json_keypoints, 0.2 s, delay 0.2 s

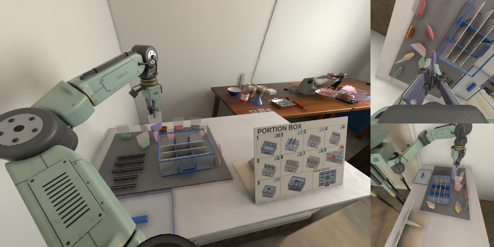R 753 -61 225, 1 0 -100, -94 -35 -1, 2. Base. Camera 238 -29 542, 75 -27 -60, -34 -94 0
{"arm": {"points": [752.1, -61.1, 344.7, 763.4, -57.0, 224.8, 742.8, -64.6, 224.6]}, "base": [0.0, 0.0, 0.000]}

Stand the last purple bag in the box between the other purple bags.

{"arm": {"points": [714.1, -130.0, 345.4, 725.6, -129.4, 225.4, 703.5, -130.3, 225.3]}, "base": [0.0, -0.1, 0.000]}
